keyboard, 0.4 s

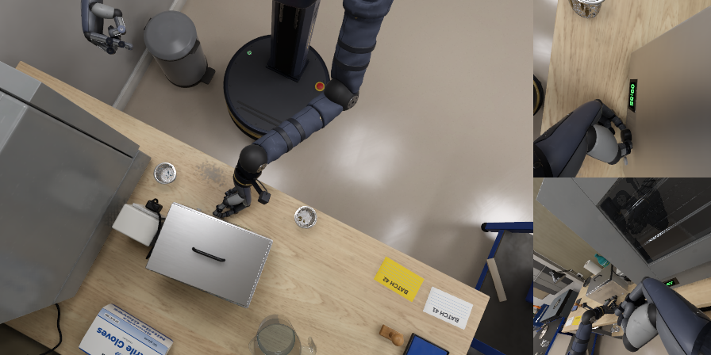R -308 789 406, 83 27 -48, -54 23 -81, 0, tips 21 44 81, 18 48 125, 6 44 74, -10 40 66, -22 39 60. L -129 1078 39, -79 32 -52, -47 -87 18, 8, tips 15 -31 124, 16 -64 125, 6 -44 73, -10 -40 65, -22 -39 58. Camera 1112, 0 99 13, 100 0 0

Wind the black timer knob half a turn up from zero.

L> a1 w1 k4 l10 x8 thumb 1 -7 -3 index 2 7 -3 middle 0 0 -3 ring 0 0 -3 little 0 -1 -3
